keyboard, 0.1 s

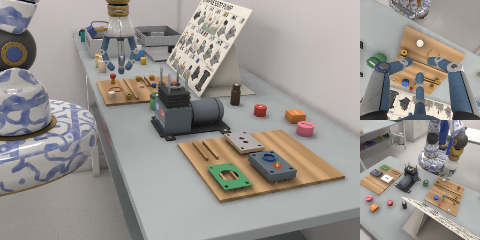R -168 311 1093, 0 100 0, -23 1 97, 37, tips 0 -27 147, 23 13 147, -23 13 147. Base. Camera 406, 1 40 92, 100 -3 0

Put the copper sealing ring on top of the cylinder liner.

> a8 f7 w11 q3
